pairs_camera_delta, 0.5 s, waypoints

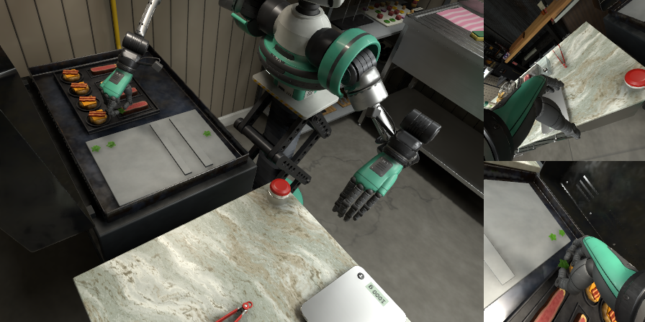R -391 -157 1164, -14 68 72, -52 56 -64, 10, tips 18 29 106, 18 63 107, 6 44 68, -10 41 61, -21 40 55. L 269 90 874, -14 68 72, 76 -40 52, 96, tips 15 12 123, 21 -106 124, 4 -106 125, -13 -107 122, -28 -104 102. Base. Camera 848, 14 -68 -72

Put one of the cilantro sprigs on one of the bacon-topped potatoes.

R: position x=-75 y=-12 z=+2 rotation rx=-0.3 ry=+1.7 rz=+1.7 grip=-2 thumb thumb_x=+0 thumb_y=+1 thumb_z=+0 index index_x=+0 index_y=-2 index_z=+0 middle middle_x=+0 middle_y=+0 middle_z=+0 ring ring_x=+0 ring_y=+0 ring_z=+0 little little_x=+0 little_y=+0 little_z=+0 | L: position x=+0 y=+0 z=+0 | base forward=+0 left=+0 turn_left=+0.0
